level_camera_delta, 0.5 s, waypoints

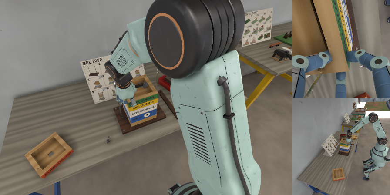R -85 544 472, 6 98 19, -35 19 -92, 22, tips 0 -21 146, 15 8 145, -16 8 145. Base. Camera 1521, 0 74 68, 100 0 0

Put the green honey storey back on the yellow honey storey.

R500504500500500500485t500512494i490492494m510493495 B500500500
